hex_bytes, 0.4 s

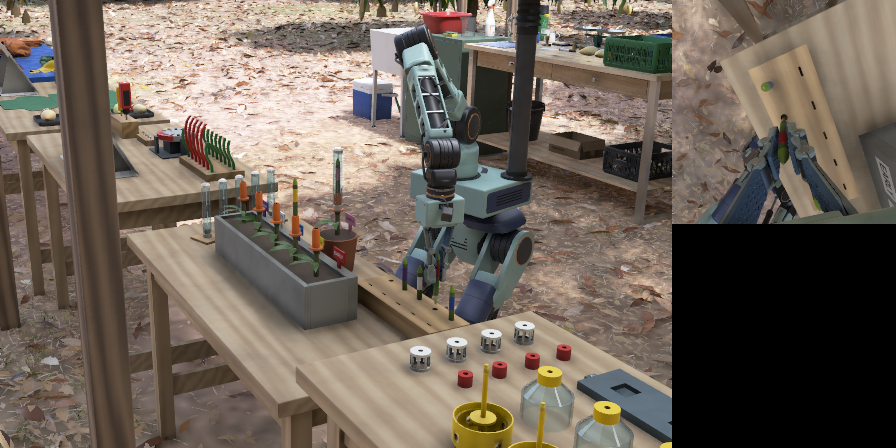R 236 711 1821, 0 100 0, -94 0 -33, 11. Camera 1550, 0 31 95, 100 -1 0

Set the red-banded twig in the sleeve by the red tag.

6A69FF69D7FF7F3AF3EEE
